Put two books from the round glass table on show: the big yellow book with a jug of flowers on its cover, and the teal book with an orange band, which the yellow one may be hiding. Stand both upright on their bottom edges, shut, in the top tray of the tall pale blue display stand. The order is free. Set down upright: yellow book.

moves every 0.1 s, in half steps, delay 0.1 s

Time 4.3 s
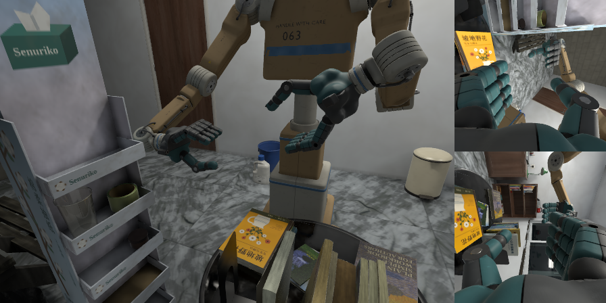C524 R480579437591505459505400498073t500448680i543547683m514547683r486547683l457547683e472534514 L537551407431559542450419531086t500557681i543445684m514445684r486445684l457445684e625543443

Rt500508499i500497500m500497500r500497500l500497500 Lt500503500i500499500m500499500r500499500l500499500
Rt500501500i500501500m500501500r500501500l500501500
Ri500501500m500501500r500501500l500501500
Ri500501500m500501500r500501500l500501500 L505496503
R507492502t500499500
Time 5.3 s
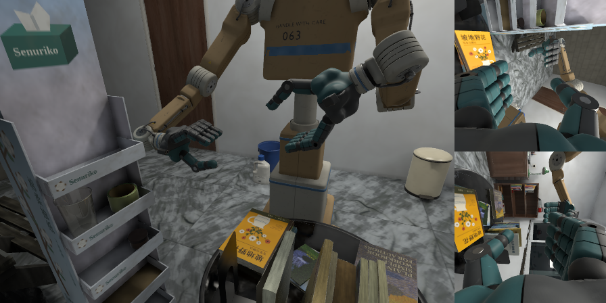C524 R480579437591506459506400497071t500450680i543547684m514547684r486547684l457547684e473534516 L537550407431559542450419531089t500559681i543444684m514444684r486444684l457444684e625543443

R505502503e498502486 L502506501e494504493
R505512503e499512488 L502514501e494514493
R505522503e499522488 L502522501e496522493
R505528503e498528486 L502530501e496530493
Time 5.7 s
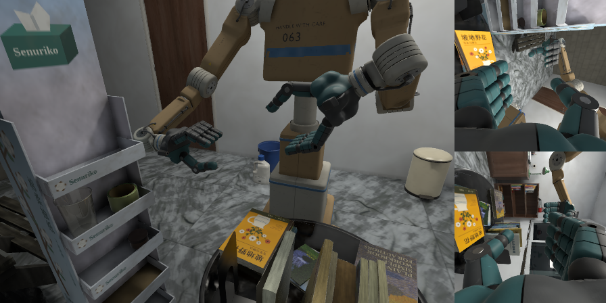C524 R480582437591506459506400497071t500450680i543547684m514547684r486547684l457547684e473538516 L537554407431559542450419531089t500559681i543444684m514444684r486444684l457444684e625547443

R505536503e497532484 L504540501e496536495
R505544503e497530476 L504548501e495540497
R505546503e496526470 L502550501e495540497
R505540503e498530478 L502544501e494540495
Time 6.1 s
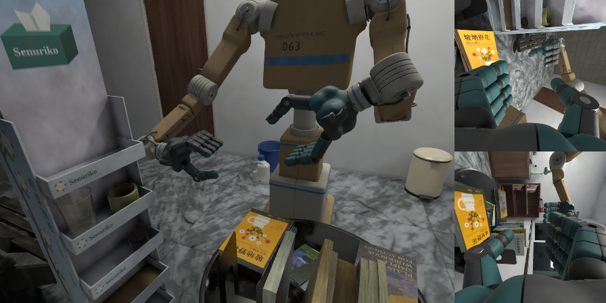C524 R480591437591506459505400497071t500450680i543547684m514547684r486547684l457547684e472546514 L537563407431559542450419531089t500559681i543444684m514444684r486444684l457444684e625556444

R505538503e497532484 L502540501e494538495
R505538503e498534486 L503538503e496538493
R505536503e498534486 L503538503e494538493
R505534503e498538492 L502538501e496538493
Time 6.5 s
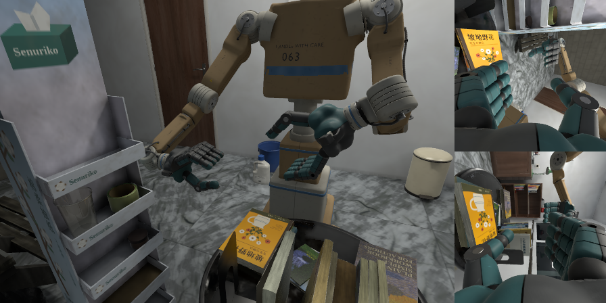C524 R480601437591506459505400497071t500450680i543547684m514547684r486547684l457547684e472555513 L537573407431559542450419531089t500559681i543444684m514444684r486444684l457444684e625565444

R505536503e498538492 L502540501e496538493
R503538503e499536488 L504540501e496538493
R505536503e497538490 L504540501e496538493
R505536503e499536490 L502540501e496538493
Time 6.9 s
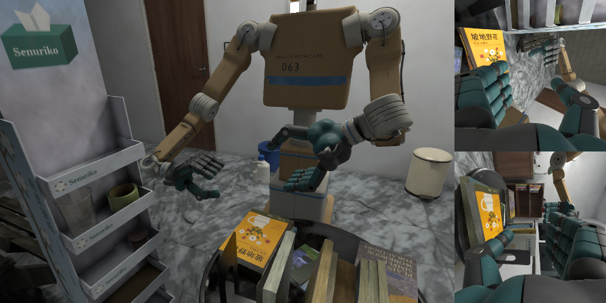C524 R480611437591506459506400497071t500450680i543547684m514547684r486547684l457547684e472565514 L537582407431559542450419531089t500559681i543444684m514444684r486444684l457444684e626575444

R505536503e498538492 L502538501e494538493
R505536503e497538490 L502540501e496540493
R505534503e498540492 L502538501e495538491
R503536503e497538490 L502538501e496538493
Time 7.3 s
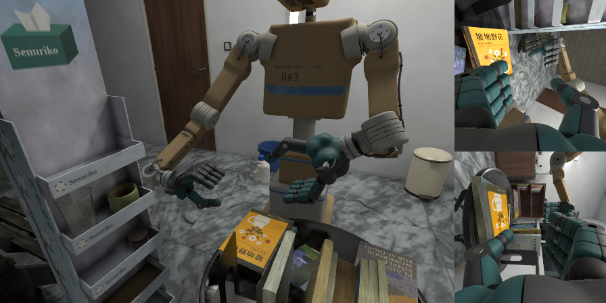C524 R480620437591506459506400497071t500450680i543547684m514547684r486547684l457547684e472575514 L537591407431559542450419531089t500559681i543444684m514444684r486444684l457444684e626584443

R503536503e498540494 L502536501e495538491
R505534503e498542494 L502538501e496540493
R505536503e498542494 L502538501e496540493
R504540501e497540490 L504542501e496540493
